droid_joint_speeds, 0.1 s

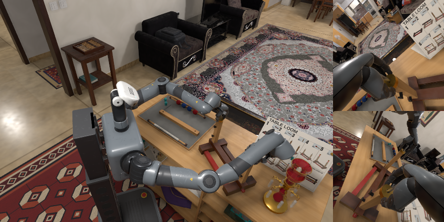R joints 76 48 -34 51 103 -104 -69, 664 -264 291, 0 1 -100, -5 100 1, 31, tips 17 24 123, 26 72 124, 6 71 124, -13 40 61. L joints 87 44 -69 96 58 -95 90, 656 57 293, 0 0 -100, -92 -40 0, 31, tips 14 -23 123, 26 -71 125, 6 -71 124, -13 -40 61. Torso joints 570. Base. Camera 4 -766 1223, 25 70 -66, 95 -32 2

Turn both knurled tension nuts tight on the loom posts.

[0.00, 0.00, 0.00, 0.00, 0.00, 0.00, 0.00, 0.83, 0.000, 0.000, 0.000, 0.000, 0.000, 0.000, 0.000, 0.000, 0.000, 0.000, 0.000, 0.000, 0.00, 0.00, 0.00, 0.00, 0.00, 0.00, 0.00, 0.83, 0.000, 0.000, 0.000, 0.000, 0.000, 0.000, 0.000, 0.000, 0.000, 0.000, 0.000, 0.000, 0.000, 0.000, 0.000, 0.00]
